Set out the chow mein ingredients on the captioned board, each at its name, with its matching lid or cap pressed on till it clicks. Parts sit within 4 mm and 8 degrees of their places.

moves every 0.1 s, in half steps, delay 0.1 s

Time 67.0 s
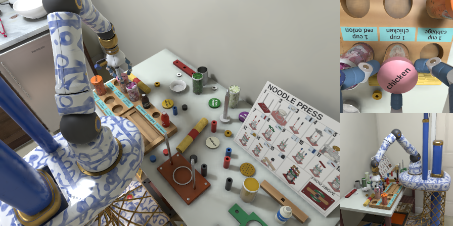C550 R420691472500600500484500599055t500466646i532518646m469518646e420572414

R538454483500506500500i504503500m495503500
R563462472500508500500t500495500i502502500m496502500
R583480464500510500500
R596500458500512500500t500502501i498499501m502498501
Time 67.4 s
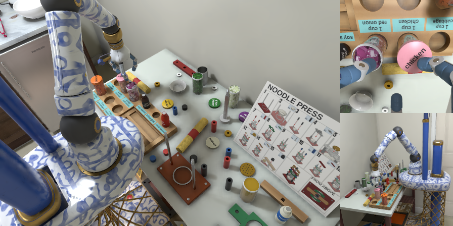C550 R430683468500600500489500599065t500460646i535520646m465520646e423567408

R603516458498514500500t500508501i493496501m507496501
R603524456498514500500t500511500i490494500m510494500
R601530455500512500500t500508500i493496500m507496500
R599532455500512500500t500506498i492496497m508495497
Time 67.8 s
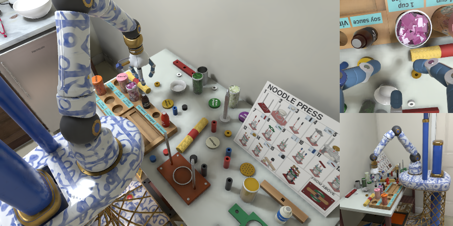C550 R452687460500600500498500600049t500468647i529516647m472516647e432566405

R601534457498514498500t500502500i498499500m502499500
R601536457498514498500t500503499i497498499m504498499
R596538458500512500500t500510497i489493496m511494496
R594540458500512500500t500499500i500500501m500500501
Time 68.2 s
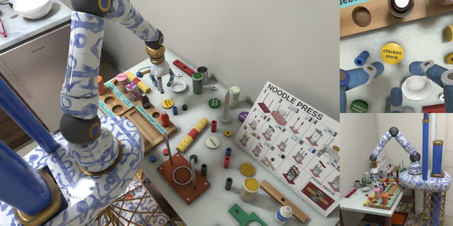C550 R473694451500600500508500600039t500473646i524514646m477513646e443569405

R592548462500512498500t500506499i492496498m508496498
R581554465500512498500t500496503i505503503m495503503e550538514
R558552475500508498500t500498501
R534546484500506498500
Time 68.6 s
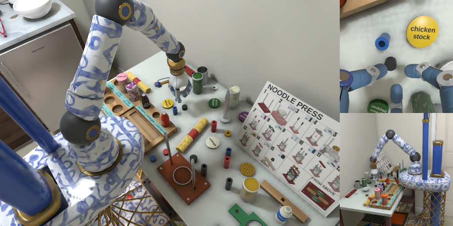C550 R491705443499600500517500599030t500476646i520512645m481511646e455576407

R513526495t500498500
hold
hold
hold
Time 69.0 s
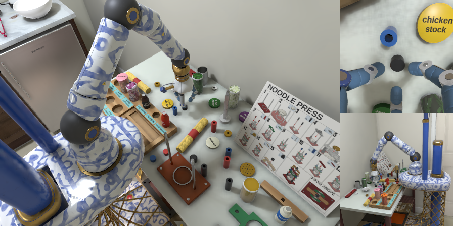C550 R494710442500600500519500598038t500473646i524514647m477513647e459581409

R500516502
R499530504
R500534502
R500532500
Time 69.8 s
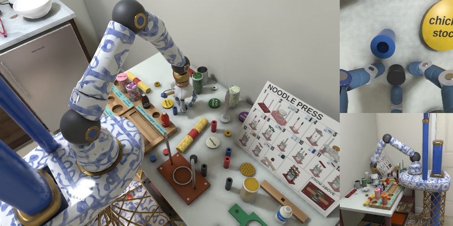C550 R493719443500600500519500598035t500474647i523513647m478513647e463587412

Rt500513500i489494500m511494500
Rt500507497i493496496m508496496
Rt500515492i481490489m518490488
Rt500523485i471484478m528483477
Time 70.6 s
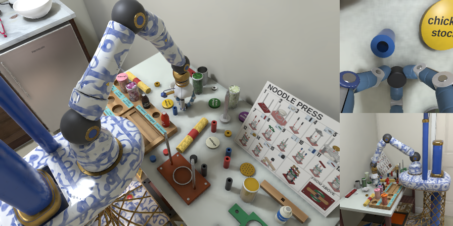C550 R493717443500600500519500598018t500483646i516509646m486508646e462586412

R475416501
R455414501
R439420500
R422432500
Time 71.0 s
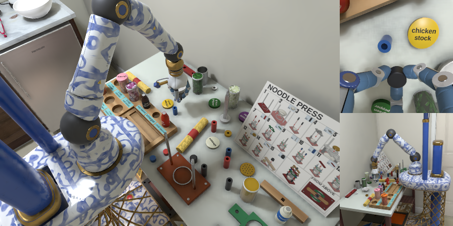C550 R486700443501600501518499598018t500483646i516509646m486508646e454575406

R412446500
R404458501
R400464502500500502500
R403470503
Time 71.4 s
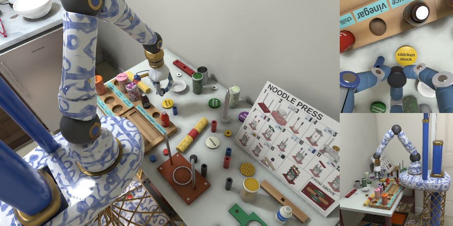C550 R468689442501600500518500598018t500483646i516509646m486508646e440565399

R414478501
R433490500
R453498501
R475502501
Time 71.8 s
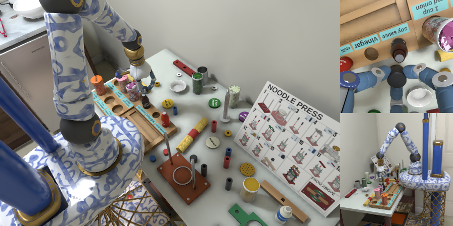C550 R451686442501600500518500598018t500483646i516509646m486508646e431560394

R492500500
R500500500500500502500
hold
hold
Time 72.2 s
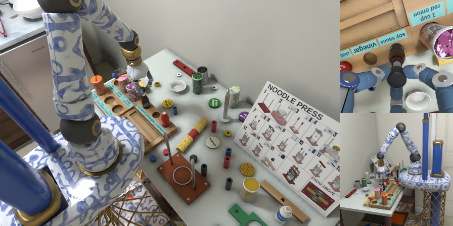C550 R449686442500600500518500598018t500483646i516509646m486508646e430560394

R498508500
R498518500
R498524500
R500528500
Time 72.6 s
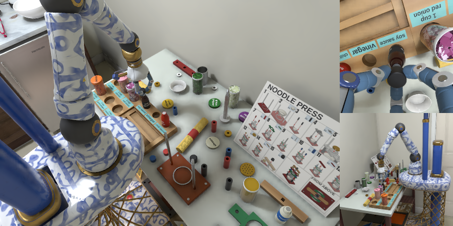C550 R449688442500600500518500598018t500483646i516509646m486508646e430561395

R500526500
R500522500
R500518500
R500518498
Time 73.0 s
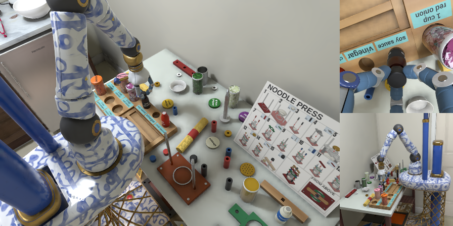C550 R449693443500600500518500598018t500483646i516509646m486508646e432563399

R500520498
R500520498
R502520500
hold
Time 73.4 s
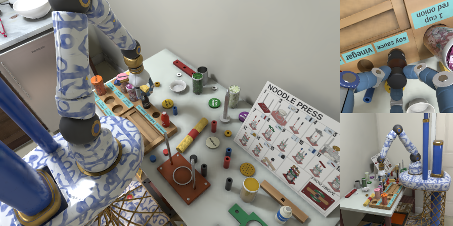C550 R449695442500600500518500598018t500483646i516509645m486508646e432564401

hold
R500508500t500518490i477487486m522487485
R500500500t500506497i492495496m508495496
R500500500t500499500i500500501m501500500
R500500498t500499500i501500500m500501500
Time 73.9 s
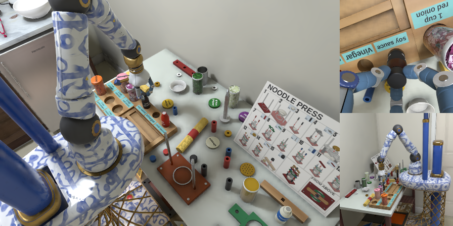C550 R449695442500600500518500598019t500482646i516509645m486508646e432564401

R500498498t500499500i501501500m499501500
R502492500t500498499i501501499m499501499
R506476499500502500500t500494500i504503500m494503500
R516458499500506500500t500493500i507504500m492504500
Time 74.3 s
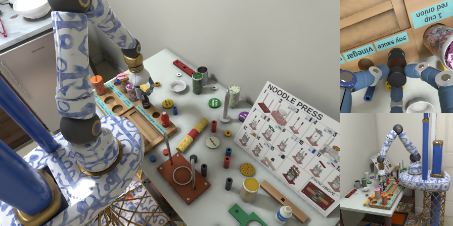C550 R449694442500600500518500598025t500480646i518511646m484510646e432564400

R543448499500510500500i505503501m493503501
R571452500500512500500t500497501i502501501
R598466500500514500500
R611482498500516500500t500496500i503501500m497502500
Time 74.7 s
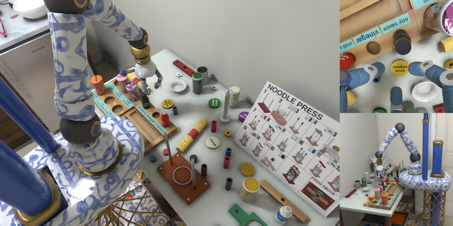C550 R460684443500600500526500597038t500473646i524514646m477513646e433561394

R615494499500516500500t500491500i508504500m492505500e540520523
R614500501500516498500t500488500i511506500m489507500
R616502499498516498500m491505500
R616504499498516498500t500495500
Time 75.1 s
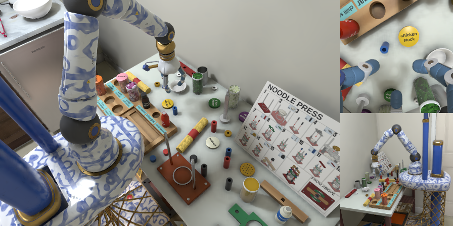C550 R484683443499600500537500593057t500463647i531518647m469518647e442564398

R615504499500518498500
R615504499500518498500
R615502499500516498500
R614502501500516498500
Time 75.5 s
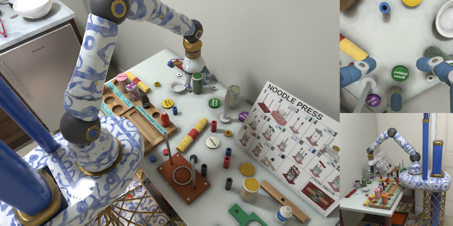C550 R509683443499600499549501587064t500460647i535520647m465520647e454572402

R614504501500516498500
R614506501500516498500
R614506501500516498500
R604508501502514498500
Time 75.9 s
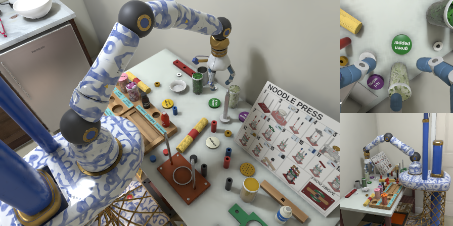C550 R533684443499600499559501581064t500460647i535520647m465520647e469585406

R584512501503512496500
R559516502501508496500
R528510502500504498500
hold
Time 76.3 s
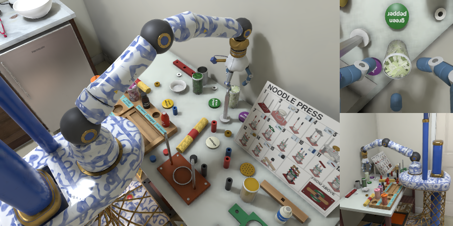C550 R549687443499600499565501576064t500460647i535520647m465520647e480600406

hold
hold
R502516500
R502532498
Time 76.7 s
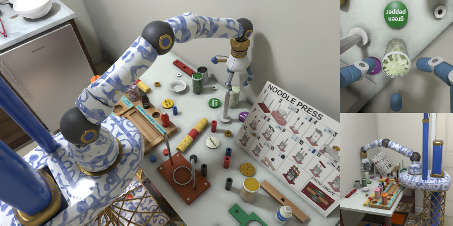C550 R550687443500600500565500576064t500460647i535520647m465520647e481601406

R502548498
R500554498
R500544500
R500530500t500503500i497499500m502499500
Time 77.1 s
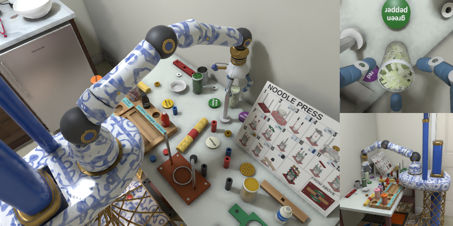C550 R550698443499600500565500576064t500460647i535520647m465520647e483605407

R500516500t500508500i493496500m507496500
Rt500512500i489494500m510494500
Rt500511500i490494500m510494500
Rt500502499i497498499m503499499
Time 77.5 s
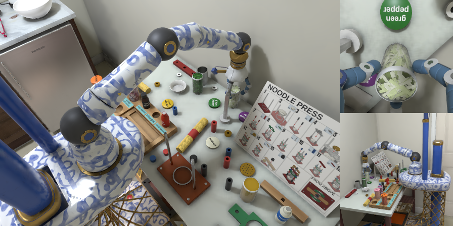C550 R550701443500600500565500576049t500468647i528517647m472516647e483607407

Rt500506497i492494496m508496497
Rt500511495i485490492m514492493
R500496500t500513495i483489492m516491493
R500478500i484490493
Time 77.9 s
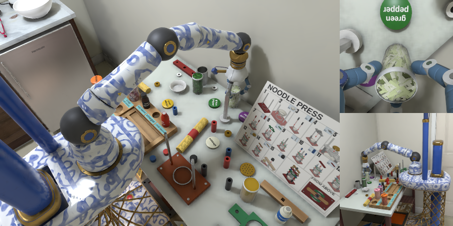C550 R550701443500600500565500576046t500469646i527516646m473515646e483607407

R496456499
R474446497
R446446495
R417454495500502500500
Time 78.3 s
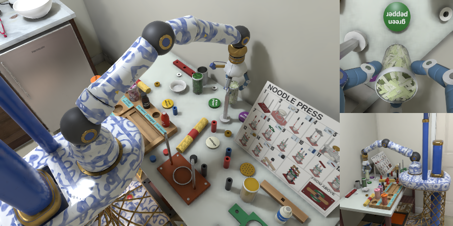C550 R546692443500600500565500576046t500469646i527516646m473515646e481601407

R398464500
R389470506e422424500
R391472514e424436501
R391472523500500502500e429446498
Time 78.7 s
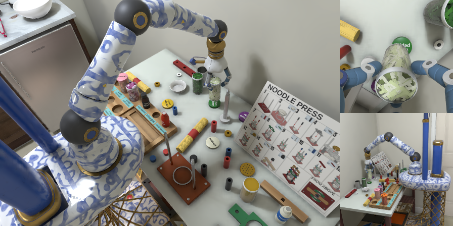C550 R525685443501600500565499576046t500469646i527516646m473515646e466583406

R392472527
R390474531
R393474533
R395472536500500502500
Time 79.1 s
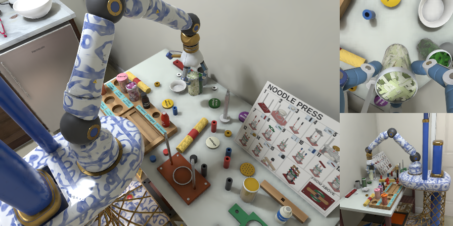C550 R502679449501600500565499576046t500469646i527516646m473515646e451573405

R394472538
R394474540
R396474540
R395474542
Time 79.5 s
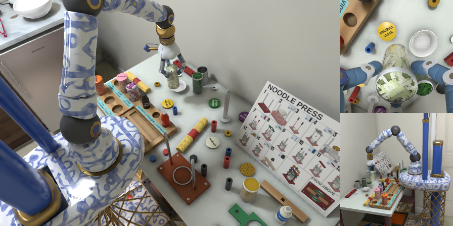C550 R480674457501600500565500576046t500469646i527516646m473515646e439567403

R395474542
R397474544502500502500
R399474547
R399474547
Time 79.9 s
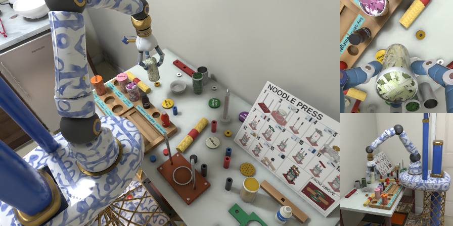C550 R458668465500600500565500576046t500469646i527516646m473515646e430564401

R399474547
R399474547
R401474547
R401474547e460512518
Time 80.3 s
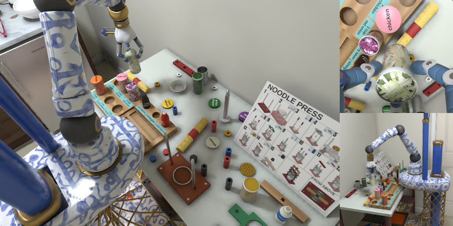C550 R436663475500600500565500576046t500469646i527516646m473515646e422564403

R398478549
R407496544
R418516540
R439546530
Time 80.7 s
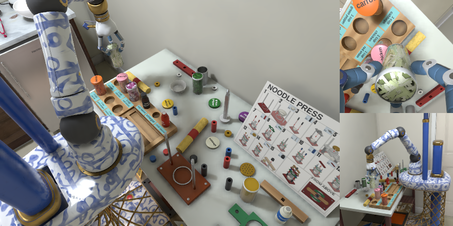C550 R416661485500600500565500576046t500469646i527516646m473515646e414568408

R461572519
R482592509
R495598503i485489493m515492494
R502584500
